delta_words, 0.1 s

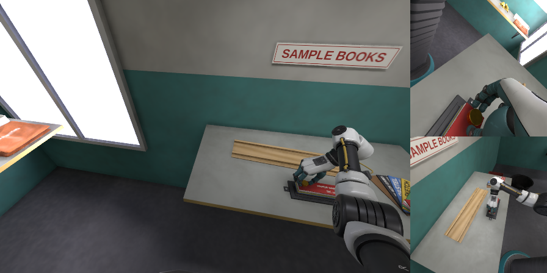R 421 594 400, 0 100 0, -100 0 6, 30, tips 15 25 124, 24 69 125, 6 70 126, -10 41 66, -21 39 59. Base. Camera 662, 0 64 76, 100 0 0

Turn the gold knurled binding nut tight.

R right 0 close 5t500503500i500497500m500495499l500500500 B500500500
